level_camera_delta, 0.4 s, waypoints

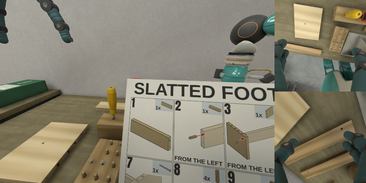R 301 184 303, 1 100 0, -59 0 -81, 93, tips 0 -56 146, 12 54 147, -12 54 147. L -222 -33 230, 0 100 0, 100 0 0, 126, tips 0 75 145, 12 -74 147, -12 -74 147. Base. Head 0 22. Camera 1066, 0 38 93, 100 0 0

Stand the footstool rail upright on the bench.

R498499500500500500499t500500500i500500500m500500500 L499500500500500500500 B537562627 E501499
